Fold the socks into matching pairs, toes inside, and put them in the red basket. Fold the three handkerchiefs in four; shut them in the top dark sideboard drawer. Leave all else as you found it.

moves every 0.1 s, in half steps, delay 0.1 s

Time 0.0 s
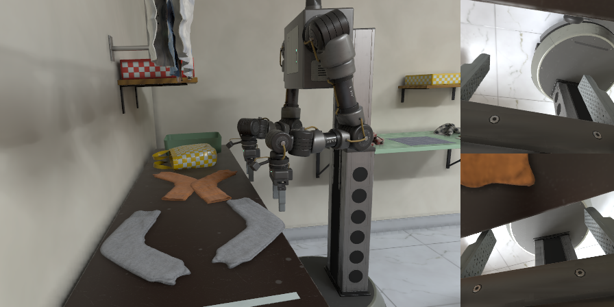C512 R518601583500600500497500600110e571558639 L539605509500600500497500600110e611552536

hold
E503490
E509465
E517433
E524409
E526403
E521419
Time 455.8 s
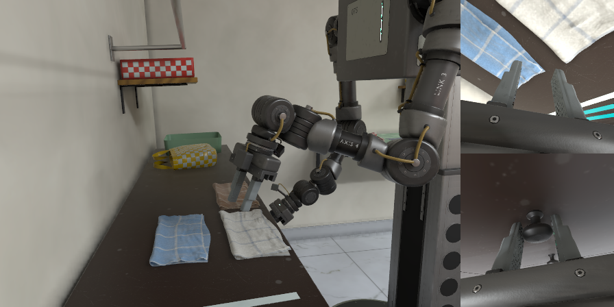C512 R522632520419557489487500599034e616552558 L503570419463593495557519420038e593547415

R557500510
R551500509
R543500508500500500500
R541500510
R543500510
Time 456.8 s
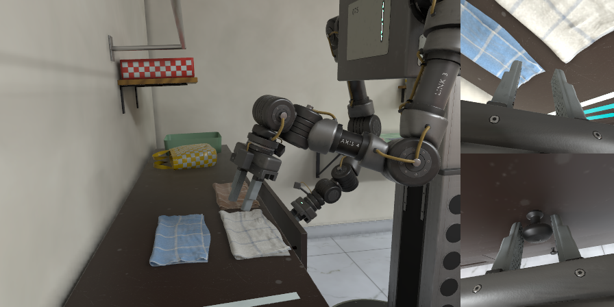C512 R543632523419557489487500599034e632549562 L503570419463593495557519420038e593547415

R529500508
hold
R509500505
hold
hold
hold
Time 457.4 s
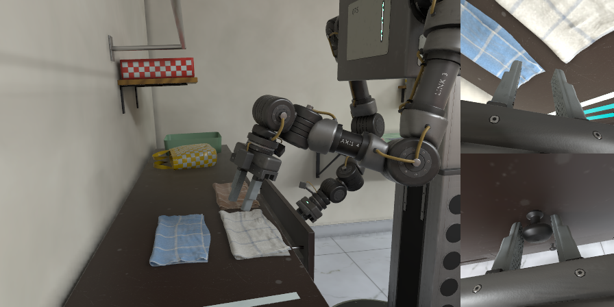C512 R547632523419557489487500599034e634548563 L503570419463593495557519420038e593547415

Re509498495
Re516496488
R507500505e520494485
R515500506e524492487
R527500508e527490494
R543500508
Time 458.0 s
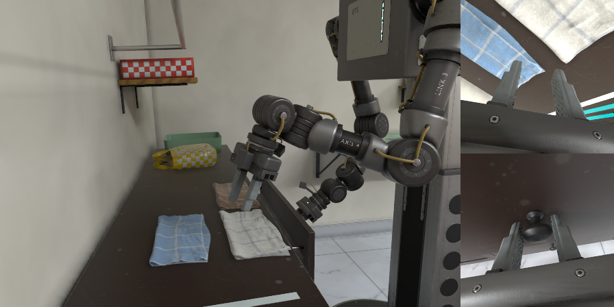C512 R547632523419557489487500599034e637547560 L503570419463593495557519420038e593547415

R551500509
R555500510
R553500510
R551500507
R551500507
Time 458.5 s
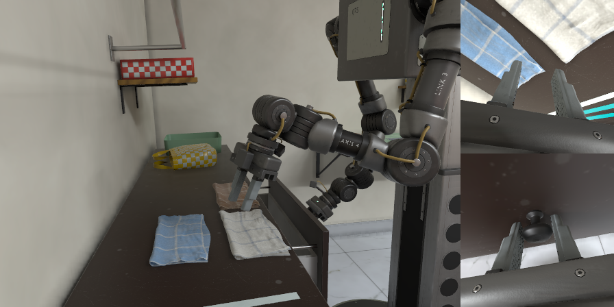C512 R559632525419557489487500599034e646544560 L503570419463593495557519420038e593547415

R553500508
R553500508
R553500508
R553500508
R553500508
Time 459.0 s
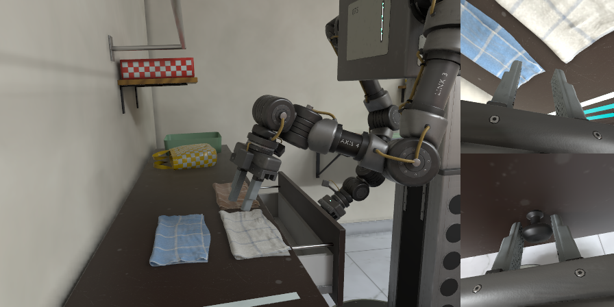C512 R569632526418557489487500599034e651541561 L503570419463593495557519420038e593547415

R554500506
R554500506
R554502506
R554502506
R550502505
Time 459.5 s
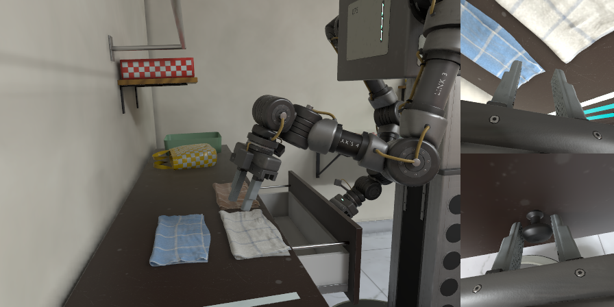C512 R581632527418557489487500599034e657537561 L503570419463593495557519420038e593547415

R544502504
R532502503
hold
hold
hold
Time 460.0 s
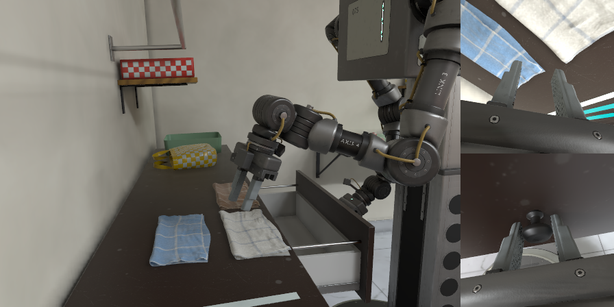C512 R589632528418557489487500599034e660535561 L503570419463593495557519420038e593547415

R510502501
R514502502
R522502503
R528502504
R530502504
R530502504
